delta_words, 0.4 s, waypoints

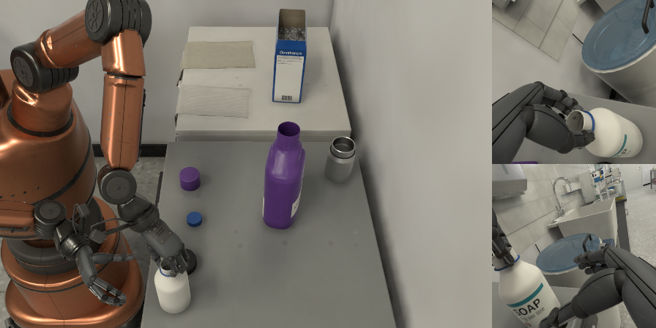R -252 932 530, 93 37 -1, -2 1 -100, 81, tips 13 -10 103, 18 89 104, 3 90 105, -11 90 102. L -156 881 523, -1 100 -1, -85 0 52, 27, tips 12 -19 104, 18 -57 106, 3 -59 106, -10 -52 102. Camera 1033, 1 73 68, 100 -1 0

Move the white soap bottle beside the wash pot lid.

R right 31 down 7 near 1 tipaway 0t500500500 L right 0 tipaway 0 open 23t500514499i500484499m500486499r500485500
